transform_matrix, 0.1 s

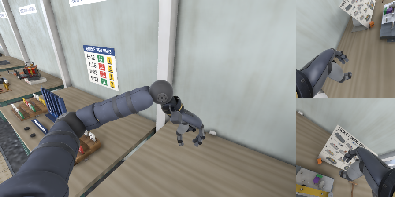R 484 -298 1133, 0 0 -100, 100 -9 0, 36, tips 15 21 125, 23 72 125, 6 73 125, -10 40 66, -21 39 59. L 528 183 1043, 0 0 -100, -70 71 0, 37, tips 15 -21 124, 24 -73 125, 6 -73 125, -10 -41 66, -21 -39 60. Base. Head 38 26. Camera 133 55 1411, 70 55 -44, 62 -79 -1
right matrix: 0.094 0.996 -0.001 0.484 0.996 -0.094 0.004 -0.298 0.004 -0.002 -1.000 1.133; gripper: 0.036; thumb: 0.015 0.021 0.125; index: 0.023 0.072 0.125; middle: 0.006 0.073 0.125; ring: -0.010 0.040 0.066; little: -0.021 0.039 0.059
left matrix: -0.710 -0.704 0.000 0.528 -0.704 0.710 0.001 0.183 -0.001 0.001 -1.000 1.043; gripper: 0.037; thumb: 0.015 -0.021 0.124; index: 0.024 -0.073 0.125; middle: 0.006 -0.073 0.125; ring: -0.010 -0.041 0.066; little: -0.021 -0.039 0.060
base: 0.000 0.000 0.000
head: 0.665 0.455

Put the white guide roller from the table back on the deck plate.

right matrix: 0.094 0.996 -0.002 0.485 0.996 -0.094 0.002 -0.296 0.002 -0.002 -1.000 1.133; gripper: 0.037; thumb: 0.015 0.021 0.124
left matrix: -0.709 -0.705 0.000 0.528 -0.705 0.709 0.000 0.184 0.000 0.000 -1.000 1.042; thumb: 0.016 -0.021 0.124
base: 0.000 0.000 -0.106
